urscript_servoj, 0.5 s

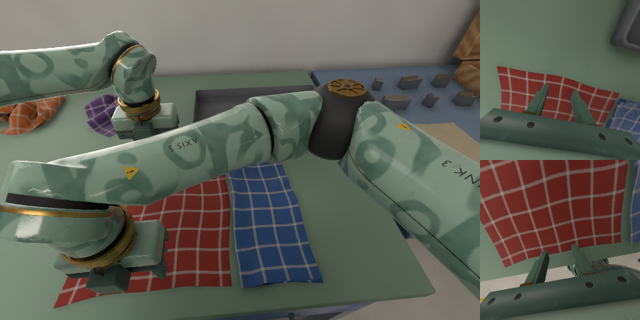R joints 98 -14 -90 100 -130 112 76, 302 133 905, 1 -1 -100, 1 -100 1, 44. L joints 109 29 -102 89 -114 98 30, 549 142 908, 0 1 -100, 3 -100 -1, 44. Torso joints 249. Base. Head -5 48. Camera 183 -7 1282, 67 -6 -74, -9 -100 0
servoj([1.7168, -0.2368, -1.5787, 1.7452, -2.2658, 1.9530, 1.3324]) # right
rq_move(152) # right
servoj([1.8962, 0.5115, -1.7827, 1.5602, -1.9896, 1.7167, 0.5303]) # left
rq_move(152) # left
set_torso([0.249])
set_base([0.000, 0.000, 0.0000])
set_head([-0.0884, 0.8376])

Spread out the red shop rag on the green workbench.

servoj([1.7138, -0.2433, -1.5796, 1.7365, -2.2688, 1.9464, 1.3328]) # right
servoj([1.8922, 0.5068, -1.7808, 1.5568, -1.9927, 1.7111, 0.5352]) # left
set_base([0.000, 0.000, -0.0003])
